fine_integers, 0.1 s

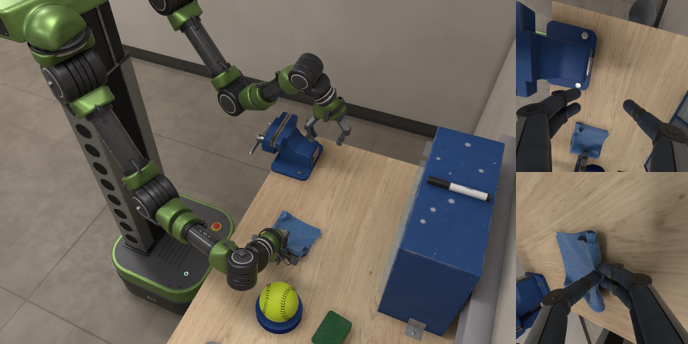R 647 -234 929, 7 52 -85, -11 -84 -53, 0, tips 0 -9 145, 12 3 147, -12 3 147. L 649 87 1065, 0 0 -100, 99 12 0, 60, tips 0 39 146, 12 -38 147, -12 -38 146. Camera 920 -859 2020, -31 58 -75, 90 43 -4
64661,-23354,92867,-25815,1641,-531,0,0,-882,14476,1151,288,14670,-1152,295,14653,64900,8662,106497,-20786,-23519,8,5977,0,3915,14554,1151,-3775,14662,-1151,-3769,14636

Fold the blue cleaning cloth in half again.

64634,-23530,92735,-25827,1625,-529,0,0,2353,12366,1152,-2303,13092,-1152,-2229,13104,64899,8695,106492,-20784,-23518,14,6036,0,3941,14556,1151,-3810,14665,-1151,-3801,14638
